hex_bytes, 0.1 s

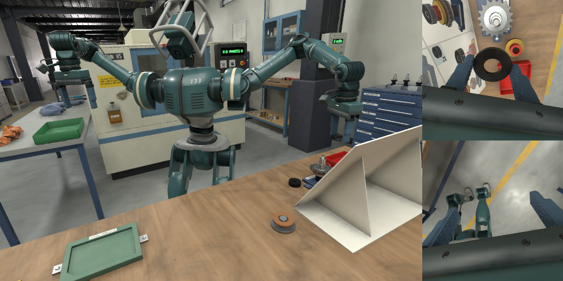R -481 133 781, 0 100 0, -96 0 29, 110. L 426 275 704, 1 100 1, -8 -1 100, 57. Base. Camera 456, -2 36 93, 100 6 0

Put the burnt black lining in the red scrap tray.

8008008008008008000007478D284F7FB80493298F800800800
